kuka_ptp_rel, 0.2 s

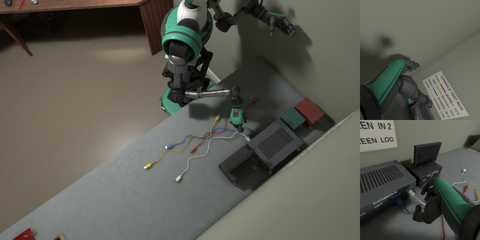R joints -5 21 -2 117 -22 -90 106, 436 -381 85, 49 -4 -87, -4 -100 2, 19, tips 16 23 107, 17 71 108, 6 44 74, -10 40 66, -22 39 59. L joints 23 6 -23 136 6 -72 102, 476 9 436, 50 -86 -12, -85 -51 11, 96, tips 15 12 123, 21 -106 124, 4 -106 125, -13 -107 122, -28 -104 102. Torso joints 368. Base. Camera 324 -968 1465, -17 35 -92, 95 32 -6

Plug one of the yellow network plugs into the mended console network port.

R: PTP_REL {A1 -10.86, A2 5.39, A3 6.65, A4 6.92, A5 10.40, A6 10.39, A7 -7.64}
L: PTP_REL {A1 0.01, A2 -0.02, A3 -0.04, A4 0.06, A5 -0.05, A6 -0.06, A7 0.01}
